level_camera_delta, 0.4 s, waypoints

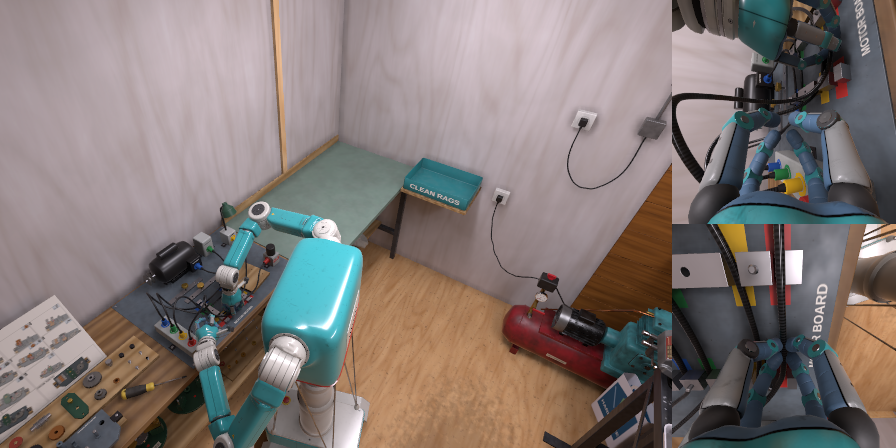R -377 1341 987, -1 100 0, 19 0 -98, 9, tips 0 -11 123, 11 0 123, 0 11 124, -11 0 123. L -446 1266 877, -26 30 92, 86 50 9, 17, tips 0 16 122, 15 0 121, 0 -14 121, -13 0 121. Base. Camera 2226, 2 65 76, 100 -4 0

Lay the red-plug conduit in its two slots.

R500500501500500500491t500511494i484500491m500482491r516500492 L494504519500500500507t500504501i504500503m500496503r494500503 B500500499
